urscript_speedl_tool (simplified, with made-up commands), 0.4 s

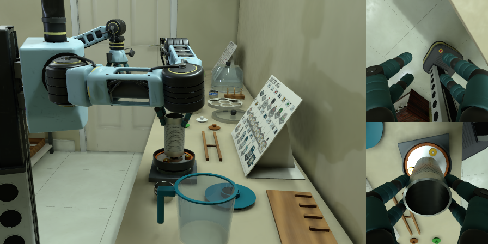R -17 339 1067, -1 100 1, -98 -1 18, 47, tips 19 -31 130, 19 32 131, -19 33 131, -19 -32 131. L -266 306 1490, 0 100 0, 74 0 -67, 42, tips 18 29 131, 19 -29 131, -19 -29 131, -19 29 131. Base. Camera 521, 1 31 95, 100 -2 0

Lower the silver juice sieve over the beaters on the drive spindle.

right: speedl(in_tool([-0.001, -0.001, 0.033, 0.00, 0.00, 0.00]), a=5)
right: rq_move(180)
right: set_thumb([0.000, 0.000, 0.000])
right: set_index([0.003, -0.003, -0.002])
right: set_middle([0.003, 0.000, -0.002])
right: set_ring([0.003, 0.002, -0.002])
left: speedl(in_tool([0.000, 0.000, 0.000, 0.00, 0.00, 0.00]), a=5)
left: rq_move(158)
left: set_thumb([0.000, 0.000, 0.000])
left: set_index([0.000, 0.000, 0.000])
left: set_middle([0.000, 0.000, 0.000])
left: set_ring([0.000, 0.000, 0.000])
set_base([0.000, 0.000, 0.000])
